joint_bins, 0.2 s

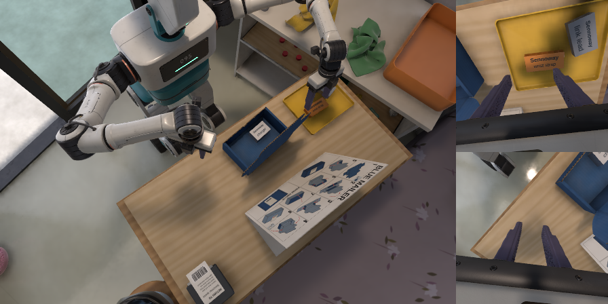R joints 125 38 -95 95 -61 104 -63, 424 -175 222, 0 0 -100, 84 54 0, 40. L joints 119 58 -109 91 -79 86 -152, 523 347 114, 18 -2 -98, 7 100 -1, 85. Torso joints 209. Base. Camera 682 -303 1113, -20 23 -95, 64 77 5

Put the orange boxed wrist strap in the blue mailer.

128 129 128 128 128 128 128 80 124 136 126 125 122 122 113 169 128 128 128 128
